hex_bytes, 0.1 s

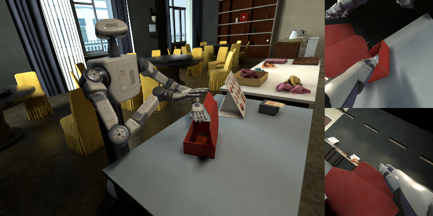R 162 356 825, 69 67 -27, 63 -74 -25, 30, tips 55 104 75, 27 143 97, 4 153 102, -18 145 97, -40 121 88. L 189 564 996, -1 94 -35, 6 35 94, 28, tips 56 -104 75, 27 -141 100, 4 -153 102, -18 -144 97, -40 -123 85. Base. Camera 597, -3 40 92, 100 8 0

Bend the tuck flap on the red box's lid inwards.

7FD7D985A800800800B0C800800800800800800800800800800800800800800800800800800800800800B42800800800800800800800800800800800800800800800800800800
